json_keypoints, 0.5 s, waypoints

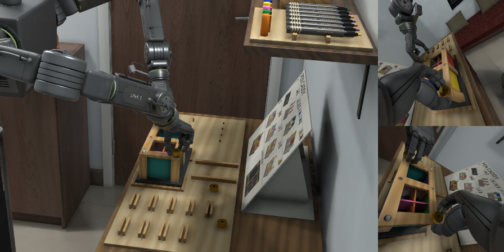R 532 -89 122, 0 0 -100, 57 82 0, 32, tips 12 17 104, 20 61 105, 5 62 105, -8 33 54, -18 33 50. L 445 93 121, 0 1 -100, -36 93 1, 32, tips 13 -17 104, 20 -61 105, 6 -62 106, -8 -34 55, -18 -33 49. Base. Camera 726 -1442 868, -11 89 -44, 99 14 4
{"right": {"points": [531.9, -88.4, 242.1, 516.9, -110.1, 122.2, 546.5, -67.7, 122.0], "thumb": [12.0, 17.0, 104.0], "index": [19.7, 61.2, 104.9], "middle": [4.7, 61.5, 105.2], "ring": [-8.4, 33.3, 54.2], "little": [-18.2, 33.0, 49.9]}, "left": {"points": [444.8, 91.9, 241.2, 435.8, 116.9, 121.3, 454.2, 68.5, 121.1], "thumb": [12.8, -17.3, 104.4], "index": [19.8, -61.1, 105.5], "middle": [5.7, -62.1, 105.8], "ring": [-8.4, -33.8, 55.3], "little": [-18.1, -33.1, 49.4]}, "base": [0.0, 0.0, 0.000]}

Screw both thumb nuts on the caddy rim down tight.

{"right": {"points": [531.6, -88.8, 241.4, 537.4, -114.0, 121.4, 526.8, -63.2, 121.4], "thumb": [12.0, 17.1, 103.9], "middle": [4.7, 61.6, 105.2], "ring": [-8.4, 34.1, 55.1], "little": [-18.1, 33.0, 50.1]}, "left": {"points": [443.8, 91.9, 240.9, 418.5, 101.0, 121.1, 467.2, 83.8, 120.7], "thumb": [12.7, -17.4, 104.4], "index": [19.8, -61.2, 105.5], "middle": [5.6, -62.1, 105.7], "ring": [-8.5, -33.9, 54.6], "little": [-17.9, -33.1, 49.6]}}
